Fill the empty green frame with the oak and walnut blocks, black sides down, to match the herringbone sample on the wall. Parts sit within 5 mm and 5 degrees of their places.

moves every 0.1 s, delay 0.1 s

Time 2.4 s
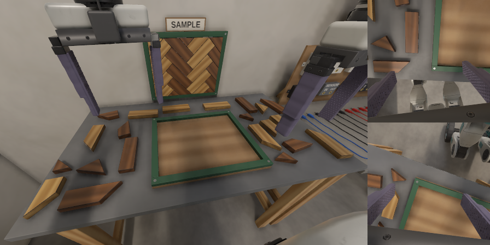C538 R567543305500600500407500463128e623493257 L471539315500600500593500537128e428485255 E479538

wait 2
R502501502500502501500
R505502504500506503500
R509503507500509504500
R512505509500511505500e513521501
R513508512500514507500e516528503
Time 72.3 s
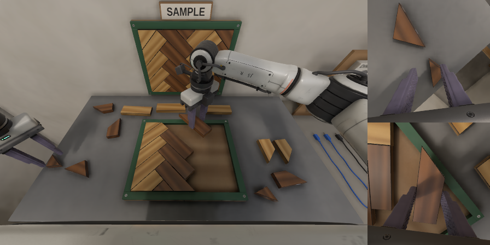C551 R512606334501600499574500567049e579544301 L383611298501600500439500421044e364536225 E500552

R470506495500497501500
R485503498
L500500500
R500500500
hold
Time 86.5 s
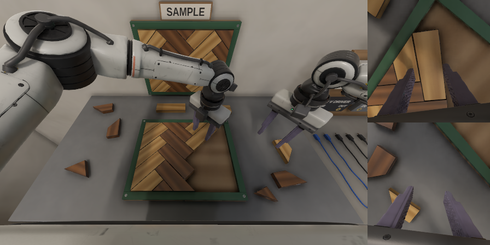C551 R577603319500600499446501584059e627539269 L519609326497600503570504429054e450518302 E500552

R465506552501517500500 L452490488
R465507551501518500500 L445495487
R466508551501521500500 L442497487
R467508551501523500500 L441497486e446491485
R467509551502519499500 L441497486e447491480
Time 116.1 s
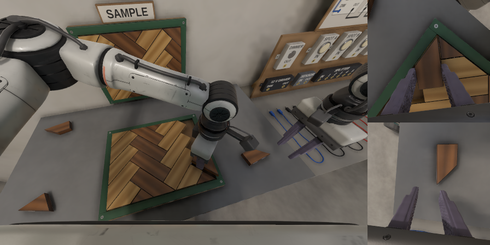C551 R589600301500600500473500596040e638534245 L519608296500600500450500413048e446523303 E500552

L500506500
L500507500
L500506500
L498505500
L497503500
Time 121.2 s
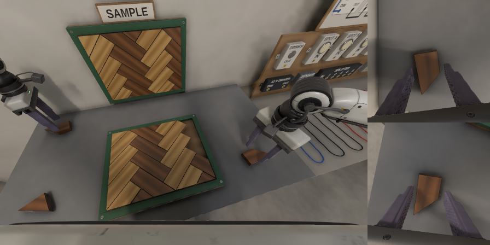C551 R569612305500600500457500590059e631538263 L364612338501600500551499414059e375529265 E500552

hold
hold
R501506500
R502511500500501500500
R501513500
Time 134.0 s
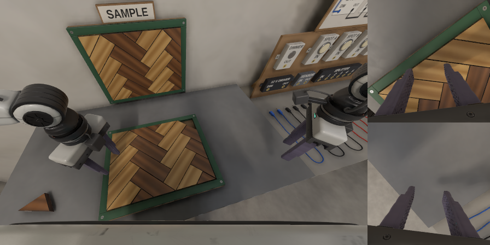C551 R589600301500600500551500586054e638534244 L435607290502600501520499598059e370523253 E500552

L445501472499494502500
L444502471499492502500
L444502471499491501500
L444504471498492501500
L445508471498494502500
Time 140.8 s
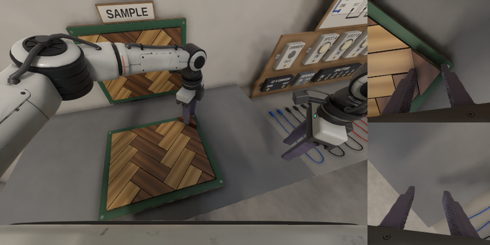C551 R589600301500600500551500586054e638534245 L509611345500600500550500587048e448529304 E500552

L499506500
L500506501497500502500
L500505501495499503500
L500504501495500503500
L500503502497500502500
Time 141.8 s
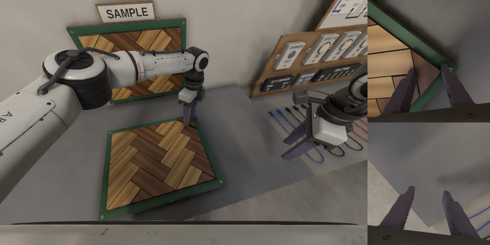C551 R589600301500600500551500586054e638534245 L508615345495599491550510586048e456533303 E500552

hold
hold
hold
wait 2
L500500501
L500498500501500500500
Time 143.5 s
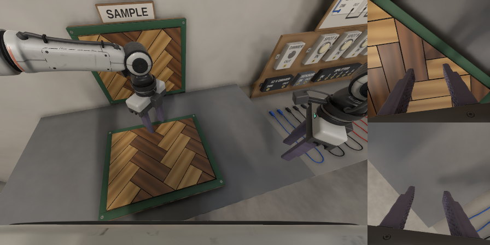C551 R589600301500600500551500586054e638534244 L468604327501600501550499587055e403518292 E500552

L441496472
L441497472
L441497472
L442496472e460507449
L442496472e464508444
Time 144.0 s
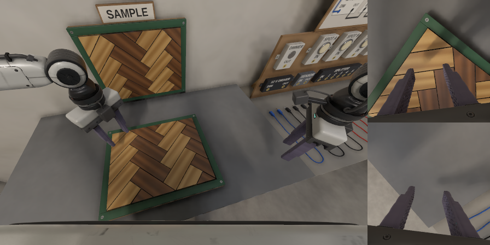C551 R589600301500600500551500586054e638534244 L440602313501600501550499587055e381520273 E500552

L444497473
L454498477
L467499484
L482499492
hold
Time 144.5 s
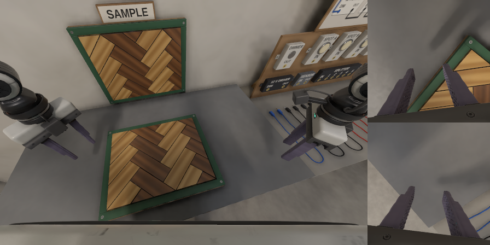C551 R589600301500600500551500586054e638534245 L417600302501600501550499587055e367527246 E500552

hold
hold
hold
hold
hold
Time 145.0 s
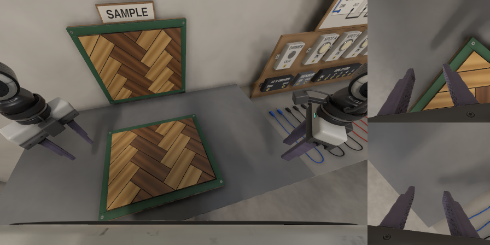C551 R589600301500600500551500586054e638534245 L416600301500600500550500587055e367527245 E500552

hold
hold
hold
hold
hold
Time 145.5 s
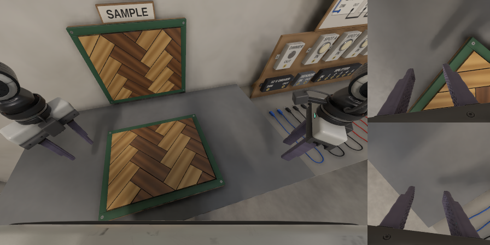C551 R589600301500600500551500586054e638534245 L416600301500600500550500587055e367527245 E500552

done
